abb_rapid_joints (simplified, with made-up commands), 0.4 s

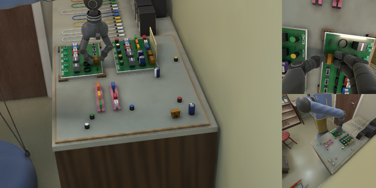R joints 109 19 -114 112 -68 12 -11, 662 1 58, -4 0 -100, -98 -20 4, 26, tips 0 -24 176, 15 25 178, -15 24 178. Torso joints 607. Base. Camera 877 -1715 1112, -1 81 -59, 100 0 -3
MoveAbsJ [108.7,19.5,-113.9,111.5,-67.6,12.1,-11.0], v10, fine, tool0;
g_MoveTo 26.0;
Set_thumb [0.0,-24.1,175.9];
Set_index [15.2,24.9,178.0];
Set_middle [-15.2,24.0,178.2];
Set_torso [606.7];
Set_base [0.0,0.0,0.0];

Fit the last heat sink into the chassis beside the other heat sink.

MoveAbsJ [108.9,19.5,-113.8,111.6,-67.8,12.3,-11.0], v10, fine, tool0;
g_MoveTo 32.2;
Set_thumb [0.0,-28.1,176.9];
Set_index [15.2,27.3,178.0];
Set_middle [-15.2,26.9,178.2];
